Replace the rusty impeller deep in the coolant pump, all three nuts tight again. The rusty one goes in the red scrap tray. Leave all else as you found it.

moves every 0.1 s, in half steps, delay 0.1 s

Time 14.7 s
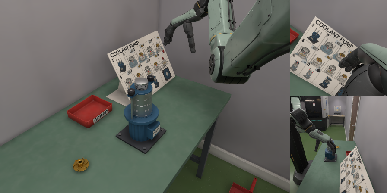C536 R540595474500600500423500564115t519487648i527625649m505626650r484626645e559571379

hold
Rm500498500
Ri497500500m500477498r500488501
Ri495500500m501448482r500451492
Ri493500499m502435455r502430465
Rm502452449r503439438
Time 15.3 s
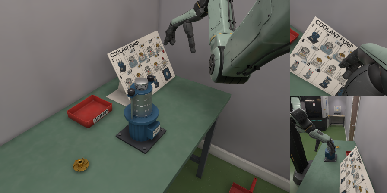C536 R540595474500600500423500564092t519487648i522624649m506573631r483577636e559571379

Rm502479463r504471444
Rm501495485
Rm501499492
Ri500501500m500500495
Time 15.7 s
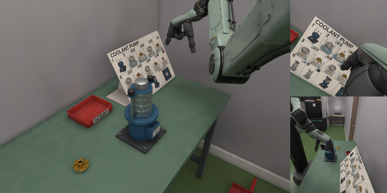C536 R540595474500600500423500564080t520487647i520621650m508553595r487548581e559571379

R494500492t500503501i500497500m500500496r500500499
R485500478500498500500t500507501i500494500
R476498463t500510501i500491500
R468498449500498500500t500511500i500490500
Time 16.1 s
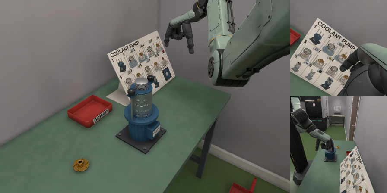C536 R537595471500600500423500563073t520492649i520616650m508553590r487548580e558572378

R458500437t500510500i500490500
R450500427498498501500t500511500i500489500
R448500421498496501500t500511500i500489500
R444500417t500511500i500489500
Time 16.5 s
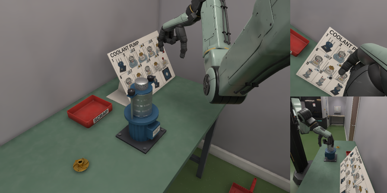C536 R528594456500600501422499562053t520505649i520602650m508552590r487548580e554580368

R444500419t500511500i500489500
R448502421497498500500t500510500i500489500
R453502430497496500500t500510500i500495500
R459500441t500510500i500495500
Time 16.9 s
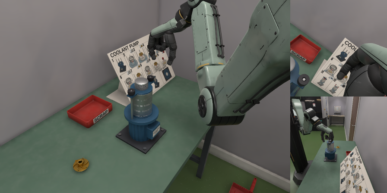C536 R516595438500600501421500561033t520518649i520589650m508552590r487548580e549588356

R470500455t500505499i500492499m500500499r500500499
R480500468498498501500t501522495i503473493m500500497r500500497
R487500480t500499500i499500500m500500501r499500500
R495500494500498500500t500502500i500502500m500500501r500500501
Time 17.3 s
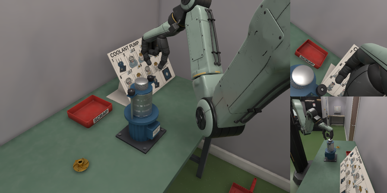C536 R509594429500600500420500560007t520535646i522571647m508552588r487548578e547591348

Rt499491502i497515503
Ri499506501
R500500500
R495508497500510500500
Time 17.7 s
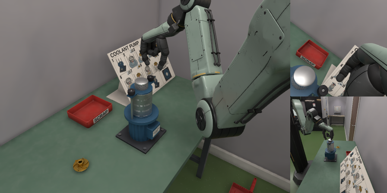C536 R509595429500600500420500559022t519527648i520585650m508552590r487548580e547591348

R489520493500524500500i500501500
R488532491500534500500
R492542496500536500500
R496544498500536500500
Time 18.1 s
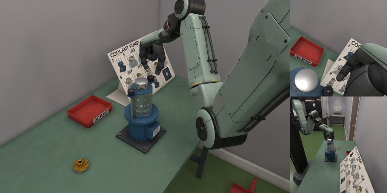C536 R507601428500600500435500576023t519526648i520585650m508552590r487548580e546594340

R500538500500536500500
R502524499502546499500
R500510497502560499500
R499500498503550500500
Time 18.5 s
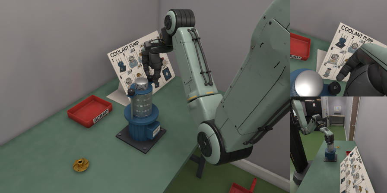C536 R508607427500600499467501594023t519526648i520586650m508552590r487548580e545596332

R498498501503524500500
R500500500
hold
hold
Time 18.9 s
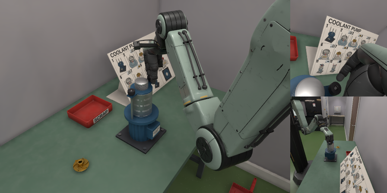C536 R507607427500600500477500597023t519526648i520586650m508552590r487548580e545596331

R499502498t500503500i500497500
R499504498t500505500i500496500
R499506498i500496500
Rt500504500i500495500
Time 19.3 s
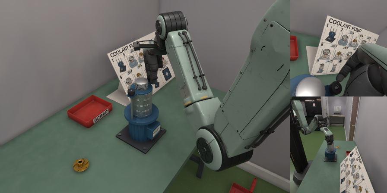C536 R507607427500600501477499597019t519530648i520583650m508552589r487548580e545596331

Rt500503500i500495500
Rt500503500i500495500
R500500500500480500500t500503500i501495500
R500500500499448498500t500503500i500500499
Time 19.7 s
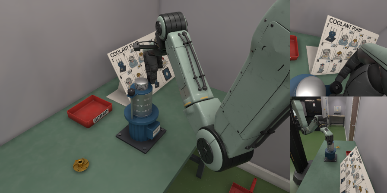C536 R507608427500600501471499596012t519534648i520579650m508552589r487548580e545596331

R500500500497430500500t500504500i500500499
R500498500498424501500
R501498502501422502500t500499500
R501500502501420502500t501517495i503482495m500500498r500500498
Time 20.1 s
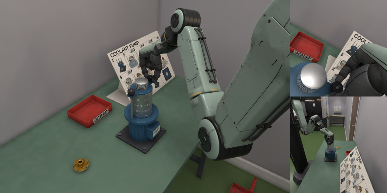C536 R507608427501600501424500565011t520536649i520579650m508552590r487548580e547594338

R498500501498416501500t504537485i507463485m500499496r500500496
R498498501497420500500t507551472i511451472
R500498500498450501500i510452473m500500496r500500496
R500498500498484501500t507551472m500500496r500500497
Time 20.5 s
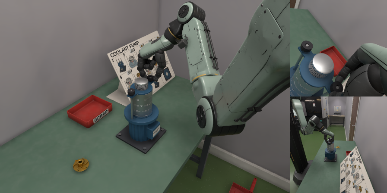C536 R507608427500600500401500517007t521538648i521576649m508552585r487548575e548590351

Rm500500496r500500497
R497498500500500500500t506549473i510451472m500500496r500500497
hold
Rm500500496r500501497
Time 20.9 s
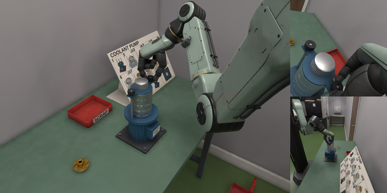C536 R507608427500600500401499515006t520539648i521577649m508552580r487549572e548590352

Rt504539482i507460481m500500498
R497496500t501514496i502486496m500500501r500500501
Rt500499500i500501500
R497496500
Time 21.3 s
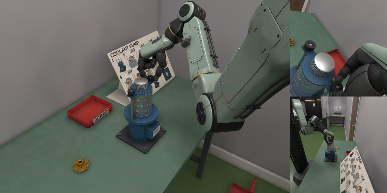C536 R507608427500600500401500516009t520537648i521578649m508552580r487549571e548590352

hold
Rt501501499i500501500
Rt500499499i499503500
Rt501498499i499504500
R500500500500504500500i499503500
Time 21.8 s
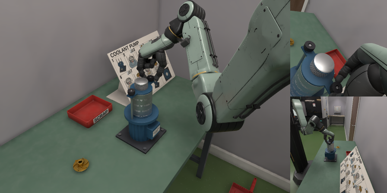C536 R507607427500600500401500516013t520534648i521581649m508552581r487549572e547589352

R500500500500526500500i500500499
R502502499499550498500i500498500
R500502497500560500500i501497500
R500500497500556500500t499498501i500498501m500500503r500500503
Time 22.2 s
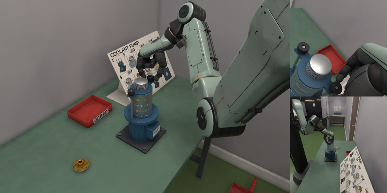C536 R507608428500600500406500535014t520533647i520582649m508552581r487549572e548591347

R508500494500534500500t499497501i500500501m500501504r500499505
R514502486502512499500m500501505r500500506
R512504470m500500503
R499502460500500500500m500500503
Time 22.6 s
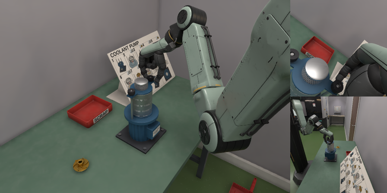C536 R509607425500600500419500559020t520531648i520587651m508553585r487548577e548595338

R465502492i501492498
R442500533i500491498
R472500542i500497499m500500501
R519502534i500501500m500500502r500500501
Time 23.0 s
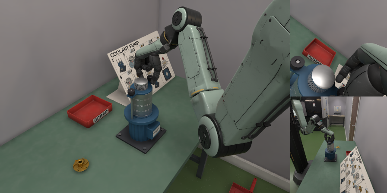C536 R502607425500600500419500559017t520530648i520581649m508552587r487549578e546594339

R530500538
R522500544t491503500
R543502512t491508499
R559504469t495509499
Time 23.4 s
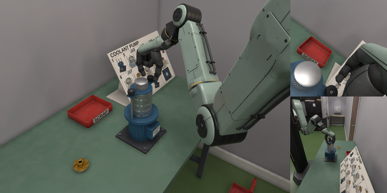C536 R506607432500600500420500559024t521524649i521582649m508552589r487549579e546592345

R525500457t500503500
R480496465t502500500
R471498460
R477500455i501491499
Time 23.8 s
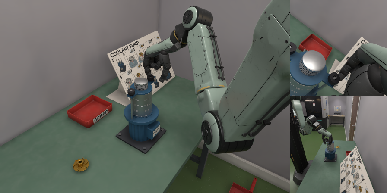C536 R510608426500600501420499560021t518531649i519590651m508552589r487549579e548595337

R459500489t501499500i502488499
R442498533i501490499
R475500543i500498500
R520502532i499502500
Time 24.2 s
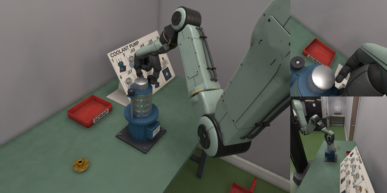C536 R501607426500600500419500559017t520530649i521579650m508552589r487549579e545593341

R530500538
R522498544t492504499
R540500512t492508499
R559502469t495509499
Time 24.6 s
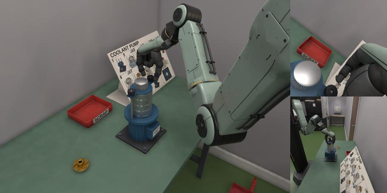C536 R506607432500600500419500559024t521524649i520582650m508553589r487549579e546592345

R525500457t500502500m499500501
R480498465t502499500
R469500458
R477500455i501492499
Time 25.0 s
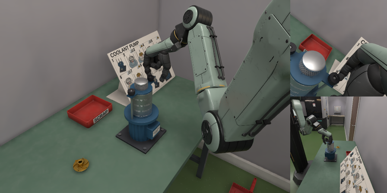C536 R510607426500600501420499560021t519531649i519590651m508553590r487549579e548595337

R459500489i502488499
R442498533i501489499
R477500541i500497500
R520502532i499501500
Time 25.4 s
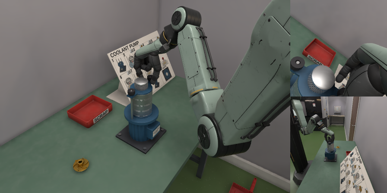C536 R501607426500600500419500559018t520529649i520580650m508552590r487549579e546593341

R528500539i500503500
R520498545t493504499
R541500511t492509499i500501500
R559502469t496509499
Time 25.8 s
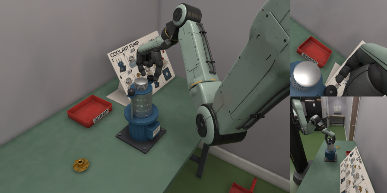C536 R507607433500600500419500559021t520527649i521582650m508553590r487549579e547592345

R525500457t499502500
R479498463t502499500
R469500458
R477502455i501491499
